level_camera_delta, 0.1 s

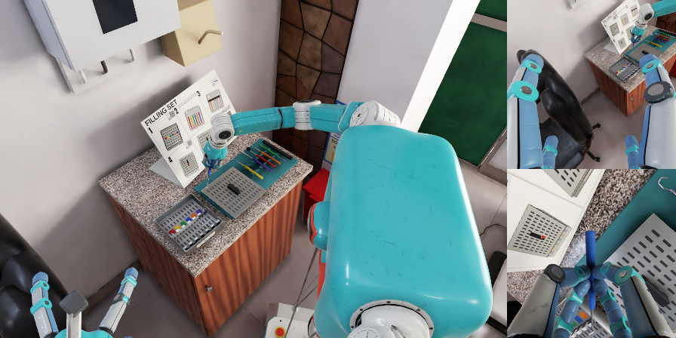R -150 925 881, -26 96 13, 62 27 -74, 8, tips 0 -11 122, 10 0 123, 0 11 123, -11 0 123. L -211 452 160, -32 52 79, 75 -38 55, 126, tips 0 73 123, 73 0 123, 0 -73 123, -73 0 123. Base. Camera 1792, 1 74 68, 100 -1 0

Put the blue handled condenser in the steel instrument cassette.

R497491482516461506492t500513492i477500485m500477484r522500485 L500500500 B500500500
